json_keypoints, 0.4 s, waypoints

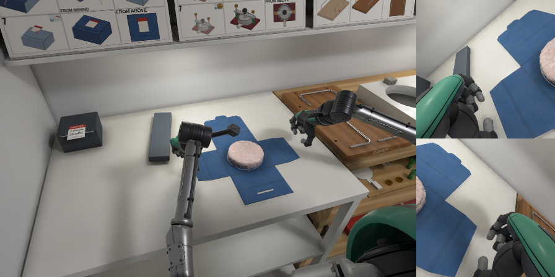R 611 68 853, 2 0 -100, 99 15 2, 18, tips 17 24 106, 17 70 107, 6 43 75, -10 40 66, -21 39 60. L 555 428 855, 3 0 -100, -99 -16 -3, 18, tips 17 -24 106, 17 -70 108, 6 -44 74, -10 -41 66, -22 -39 60. Base. Camera -9 464 1406, 76 -11 -63, -14 -99 0
{"right": {"points": [608.4, 68.6, 973.3, 592.4, 65.5, 852.9, 629.8, 71.1, 853.7], "thumb": [16.6, 24.0, 106.0], "index": [16.9, 70.4, 107.4], "middle": [6.0, 43.5, 74.5], "ring": [-9.7, 40.1, 66.1], "little": [-21.3, 39.3, 59.9]}, "left": {"points": [550.7, 428.4, 974.6, 535.8, 425.4, 854.1, 573.2, 431.5, 855.3], "thumb": [16.7, -23.9, 105.9], "index": [17.0, -69.8, 107.6], "middle": [6.0, -43.9, 74.1], "ring": [-9.6, -40.5, 66.5], "little": [-21.6, -39.4, 59.5]}, "base": [0.0, 0.0, 0.000]}

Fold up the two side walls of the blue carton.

{"right": {"points": [608.9, 71.7, 962.7, 592.9, 68.6, 842.3, 630.3, 74.2, 843.1], "thumb": [16.7, 24.1, 105.9], "middle": [6.0, 43.5, 74.6], "little": [-21.1, 39.4, 60.0]}, "left": {"points": [550.9, 432.3, 963.2, 536.1, 429.8, 842.7, 573.4, 435.9, 843.9], "thumb": [16.7, -23.7, 105.9], "index": [17.0, -69.9, 107.6], "middle": [6.0, -43.9, 74.2], "ring": [-9.6, -40.6, 66.5], "little": [-21.3, -39.6, 59.7]}, "base": [-0.1, -0.1, 0.000]}
